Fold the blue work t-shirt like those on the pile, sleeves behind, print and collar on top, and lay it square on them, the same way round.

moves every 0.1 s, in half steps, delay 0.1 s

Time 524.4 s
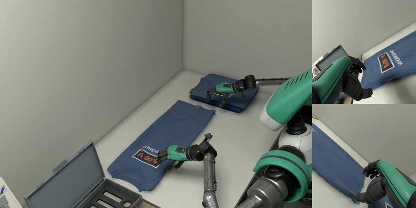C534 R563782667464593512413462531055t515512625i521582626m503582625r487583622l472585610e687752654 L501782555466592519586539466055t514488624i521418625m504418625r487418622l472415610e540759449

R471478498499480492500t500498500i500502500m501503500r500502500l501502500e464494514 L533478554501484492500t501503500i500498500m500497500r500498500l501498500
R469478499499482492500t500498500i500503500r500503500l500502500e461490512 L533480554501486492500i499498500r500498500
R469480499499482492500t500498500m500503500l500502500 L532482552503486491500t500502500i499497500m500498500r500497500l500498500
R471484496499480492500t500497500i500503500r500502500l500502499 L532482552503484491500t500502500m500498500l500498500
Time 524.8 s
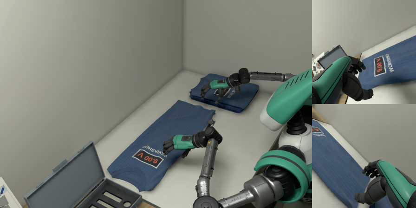C534 R556777666468595507407468520061t515509625i521585626m504585625r487585622l472588610e679751657 L509777566469594516591534476061t515491624i521416625m504415625r487415622l473413609e531763468

R471484498499480494500m500502500r500502500 L533486554502484489500t500502500i500498500m500498500r500498500l500498500
R469484499499482494500 L531486554503484491500t500502500
R469486499499482492500 L533488554503484491500e487486585
R469488497501480492500e452494506 L533488554503486491500e490466577
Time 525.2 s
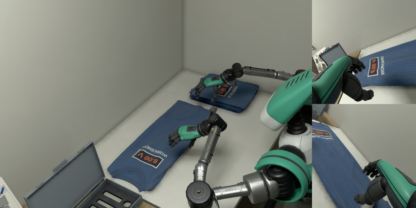C534 R550775666473596501404473507065t515507625i521587626m504587625r487587622l473586610e670750659 L516775577474595515595528488065t515493624i521413625m504413625r487413622l473411609e527763487

R469490499501480492500 L533488554503486491500e495458572
R469488499501482494500 L532488552505484493500e502448566
R471490496501482492500 L532492552505484493500e506442562
R469490497501482492500 L532490552505484491500e509440559
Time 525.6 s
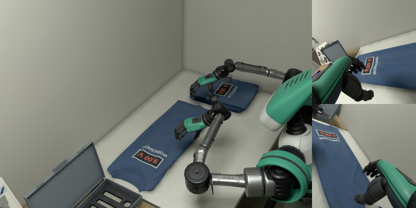C534 R544773665479598498403479493065t515507625i521587626m504587625r487588622l473586610e660749660 L523773588477596514597523499065t515494624i521413625m504413625r487413622l472410609e526755502

R469492499501482492500 L533492554505484491500e516444564
R469492499503480493500 L533492554505484491500e520452562
R469492497503480493500 L535492553505486493500e524456559
R469494497503482493500 L534492551505486493500e527458556
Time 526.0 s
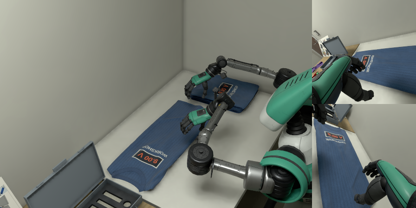C534 R538771665485599497403485479065t515507625i521587626m504587625r487588622l473586610e649748659 L530771599481597515598517511065t515494624i521413625m504413625r487413622l472410609e529744515

R469492497503482493500 L534492551507484493500e533454557
R469492499503482491500 L535494553507484493500e537454555
R469494499503482491500 L535494553507484493500e541454552
R469494497503482493500 L532494552507484493500e545456552
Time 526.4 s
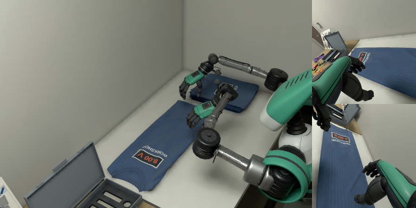C534 R532770665491600496406491466065t515507625i521587626m504587625r487588622l473586610e637746656 L537770610484597517597512523065t515494624i521413625m504413625r487413622l472410609e536734527

R471494498505482493500 L532494548507484493500e544468550
R473494498505484495500 L529496544505486495500e539484542
R477494498503486495500 L527496540505488495500
R479500497503486495500 L524500535505490495500
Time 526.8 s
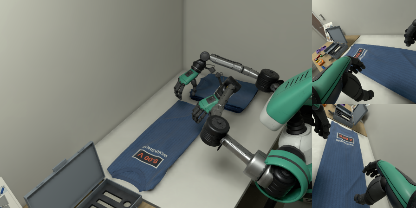C534 R526769664496600498411496455065t515507625i521587626m504587625r487588622l473586610e624743651 L543769620486597519594507534065t515494624i521413625m504413625r487413622l472410609e545728537

R481500497503488495500 L519500529506492497500
R486498498504492497500 L516500524504492497500e526492522
R489496498504494497500 L513498518502494498500e525486518
R494496499502494498500 L510496515502496500500e520486513
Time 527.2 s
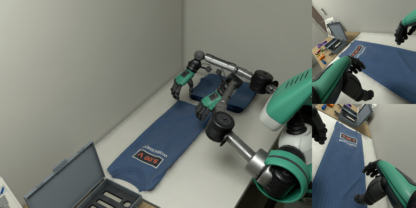C534 R523769664499600499415499448065t515507625i521587626m504587625r487588622l473586610e615741645 L547770626487597521591503540065t515494624i521413625m504413625r487413622l472410609e551728543

L505498507502498500500
hold
hold
L502498500
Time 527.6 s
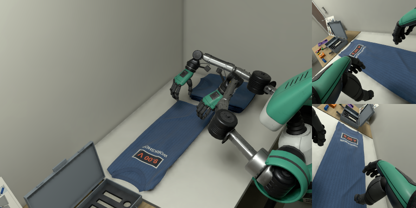C534 R522769664500600500416500446065t515507625i521587626m504587625r487588622l473586610e612740642 L548769627487597522591502542065t515494624i521413625m504413625r487413622l472410609e554727545

B500499501
B500495509
B500486524
R500500500 B500476541
B500467555
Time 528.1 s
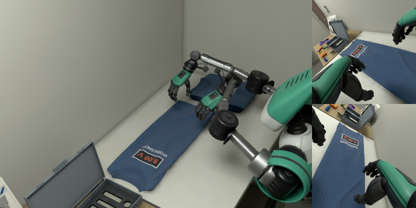C534 R518769661500600500418500442065t515507625i521587626m504587625r487588622l473586610e610740643 L545769625486597522589502546065t515494624i521413625m504413625r487413622l472410609e554726544

B500462565
B501459570
L500500500 B501460570
B501463564
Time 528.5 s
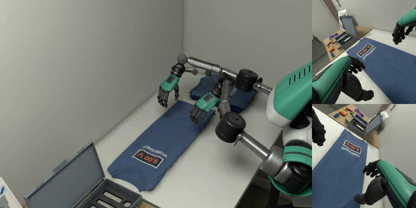C534 R503769648500600500430500428065t515507625i521587626m504587625r487588622l473586610e597740648 L537769619483597519579502561065t515494624i521413625m504413625r487413622l472410609e560727540

B500469554
B500477539
B500487522
hold
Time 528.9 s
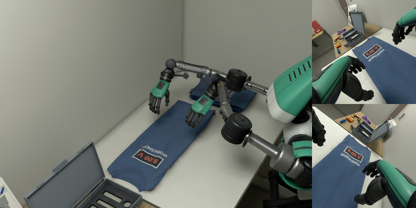C534 R493769637500600500441500419065t515507625i521587626m504587625r487588622l473586610e585740649 L531769613480597516570503572065t515494624i521413625m504413625r487413622l472410609e566727538

hold
hold
hold
hold
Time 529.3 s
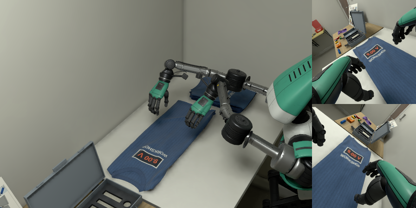C534 R493769636500600500442500419065t515507625i521587626m504587625r487588622l473586610e584740649 L531769612480597516569502572065t515494624i521413625m504413625r487413622l472410609e566727537

R500502500 L500502500
R498516498e494528501 L498514500e484544502
R498536498500500498500e487564506 L496534499500500498500e470586505
R496558501e482594513 L494556499e470588503
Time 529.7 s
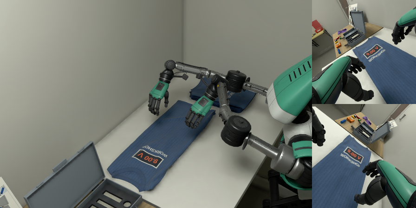C534 R493771636500600500442500419065t515507625i521587626m504587625r487588622l473586610e584742649 L531771612480597516569502572065t515494624i521413625m504413625r487413622l472410609e565729538

R494562501e482600517 L494560501e476560500
R498544500500500500500e484588515 L498544500e482536499
R504532499e484582513 L504536499e484530501
R506530499e481582509 L504532497e486530500
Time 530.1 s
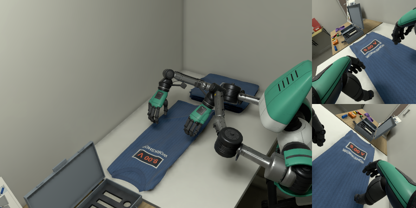C534 R492783636502600499442500419065t515507625i521587626m504587625r487588622l473586610e581762652 L530783612481597516569502572065t515494624i521413625m504413625r487413622l472410609e560743538

R504528499e481580505 L504528499e486528500
R504510497500500502500e480564499 L504512499500500502500e490518500
R504492497e485534496 L506498499
Re493506495 L506490499
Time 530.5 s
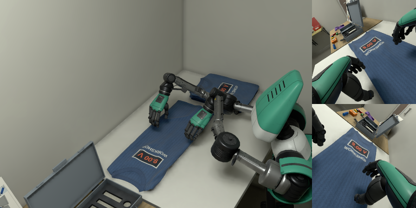C534 R492788636501600499441500419065t515507625i521587626m504587625r487588622l473586610e577778654 L530788612480597516569502572065t515494624i521413625m504413625r487413622l472410609e557749538

hold
R502500500
hold
R498506500 L496504501
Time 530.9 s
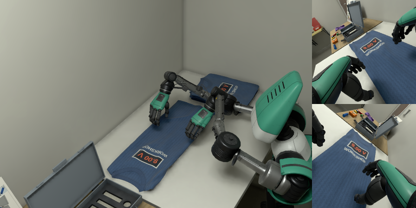C534 R493786636500600500441500419065t515507625i521587626m504587625r487588622l473586610e576778653 L531787612480597516569502572065t515494624i521413625m504413625r487413622l472410609e557749538

R494506499 L492504501e502492500
R488508498 L484508502e506488499
R483514497500498502500 L476512502e504490501
R479520497 L472518502e501500504
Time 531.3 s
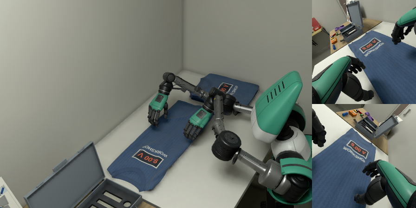C534 R491788636500600500442500419065t515507625i521587626m504587625r487588622l473586610e576778652 L528788612480597516569502572065t515494624i521413625m504413625r487413622l472410609e557748538

R477522498 L470518503e499504504
R481520497 L474520502
R486524498502500500500 L478522501500498502500
R488524500 L482524503
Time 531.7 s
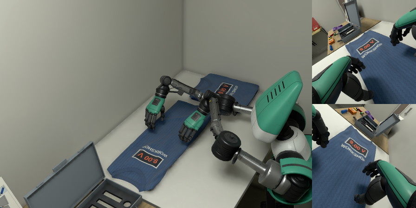C534 R487792635500600500442500418065t515507625i521587626m504587625r487588622l473586610e574777649 L523792613480597516569503572065t515494624i521413625m504413625r487413622l472410609e557748538

R490522500 L484524502
R492524499 L486526502e494520501
R494526499 L490528502e492524503
R496526499 L492526501
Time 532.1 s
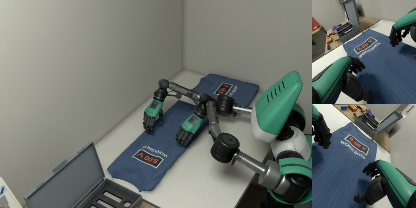C534 R485797635500600500442500418065t515507625i521587626m504587625r487588622l473586610e573777648 L519797613479597516569503573065t515494624i521413625m504413625r487413622l472410609e557752539

R498520500 L496522501
R498508500 L498512500
R500502500
hold
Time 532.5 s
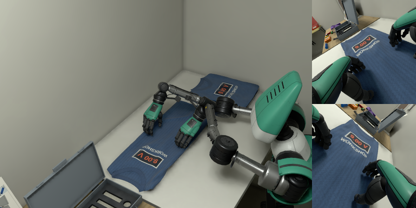C534 R484801635500600500442501418065t515507625i521587626m504587625r487588622l473586610e573779648 L518801614479597516569503573065t515494624i521413625m504413625r487413622l472410609e556755539

hold
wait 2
R502500500
L502498498
hold
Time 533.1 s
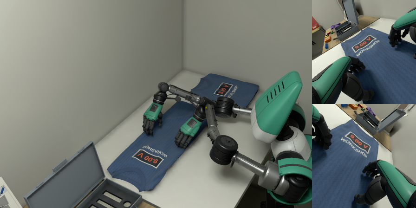C534 R484801635500600501442501418065t515507625i521587626m504587625r487588622l473586610e573779648 L518801614479597516569503573065t515494624i521413625m504413625r487413622l472410609e556755539

hold
hold
hold
L500500500
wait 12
R502500498 L500500500
R502504498 L500504500
R500508500 L502508500
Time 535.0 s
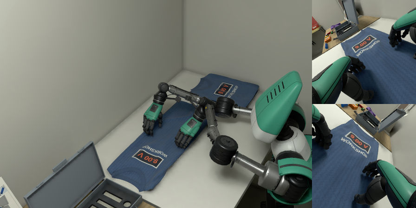C534 R484801635500600501442501418065t515507625i521587626m504587625r487588622l473586610e573780648 L518801613479597516569503573065t515494624i521413625m504413625r487413622l472410609e556755539

R500508500 L502508500
R500506500 L500506500
R502506500 L500506500
R502506500 L502508500
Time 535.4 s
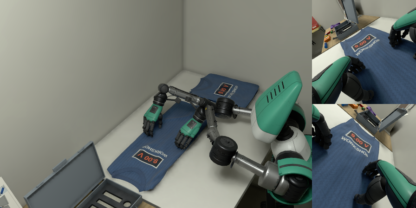C534 R484803635500600501442501418065t515507625i521587626m504587625r487588622l473586610e573781648 L518803613479597516569503573065t515494624i521413625m504413625r487413622l472410609e555756539

R500506500 L502508500r500499500
R500506500 L500506498
R500508500 L500506498
R502508500 L500506500
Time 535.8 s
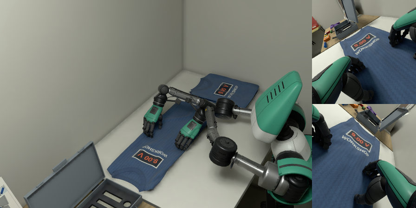C534 R484805635500600501442501418065t515507625i521587626m504587625r487588622l473586610e574782648 L518804613479597516569503573066t515494624i521413625m504413625r487412622l472410609e555757539

R500508500 L500508500
R500508500 Lm500499500
R500508500 Lr500499500
Lm500499500
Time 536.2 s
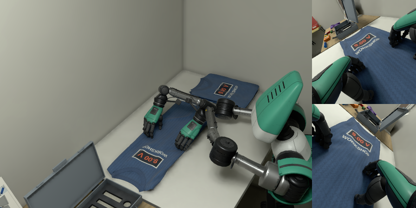C534 R485805635500600500442500418066t515507625i521587626m504587625r487588622l473586610e574783648 L518805613479597515569504573066t515494624i521413625m504413625r488413622l472410609e555757539

Rt501499500m500501500 L500508500
R500510500
Rt501500500m500500501l499504499 Li500501500m500500501r499500500l500501500
R498508502t501503500i500499500m500499500r500496500l499499499 L498506500502500498500t500496500i500502500m500501500r499505500l500505500
R498508502500500498500t501511500i500495500m500497500r500494500l499497499 Lt500491500i500505500m500502500r499506500l500506500
Rt501518499i500492500m500495500 L500508500t500485499i500507500m500504500
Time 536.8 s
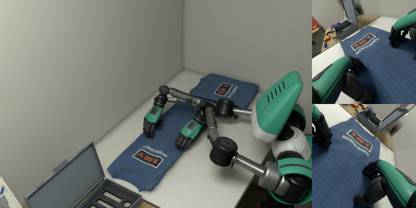C534 R485805635499600500442500418065t515507624i521587626m504587625r487587622l473587610e574783648 L518805613479597515569504573065t515493624i521414625m504413625r488413621l473413609e555757539

Rt501517499i500491500m500494500r500496500l500498500 Lt500489499i500506500m500504500r500506500l500503500
Rt501514498i500490499m500493500r500495500l500496500 Lt500493499i500505500m500505500r500508501l500505500
Rt500506499m500493500r500493500l500493500 Li500504500m499506500r500509501l500506500
Rt500501500i500496500m500496500r500495500l500496500 Lt500499500i500502500m499504500r499506500l500503500
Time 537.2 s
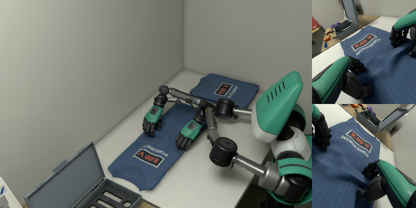C534 R485805635500600500442500418042t516523624i521579625m504581625r487580622l472582609e574783648 L518805613479597515569504573046t516480624i521422625m505418625r488418621l473419609e555757539

Rt500494501i500501500m500501500r500501500l500501500 Lt500504501i500498500m499500500r499501500l500498500
Rt500489501i500505500m500504500r500506500l500505500 L501508504t499507501i500495500m500498501r499497500l500495500
R500508502t499488501i500505500m500505501r500506500l500505500 L501506504t499508501m500497501r500496500l500495500
Rt499488501i500505501l500504500 Lt499507500r500496501l500496500
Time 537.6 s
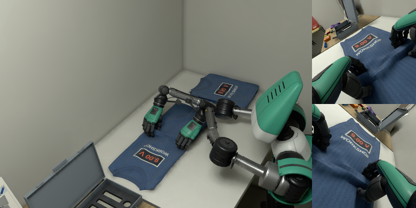C534 R485805635500600500442500418042t516521624i521578625m504578624r487578622l472580609e574783648 L518805613479597515569504573047t515483624i521421625m504420625r488421621l473419609e555757539

Rt500490501i500504501m500503501 Lt500505500m500498500r500496501
Rt500492500m500503501
Rt500497500m500501501r500499500 L498508500t500501500i500501500m500499500r499499500
Rt500505500i500499500m500499500r500495500l500494500 Lt500496500i500502500m500501500r500504500l500506500
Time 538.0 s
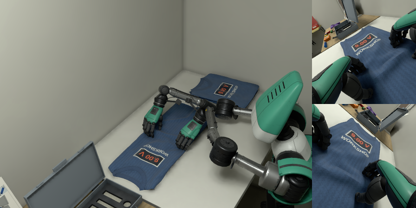C534 R485805635500600500442500418057t515510625i521582626m504582625r487582622l472584609e574783648 L519805613479597515569503573056t515489624i521419625m504418625r488418621l472415609e555757539

Rt501514499i500494499m500497499 Lt501489499i500505500m500502500r500505500
Rt501523497i500489499m500495499r500496500 Lt501483498i500507499m500504500
Rt502523495i500488498m500493499r500497500l500498500 Lt501484498i500508499m500505500r500505500l500503500
Rt501515497i500490499m500493500r500495500l500495500 Lm500506500r499507500l500505500
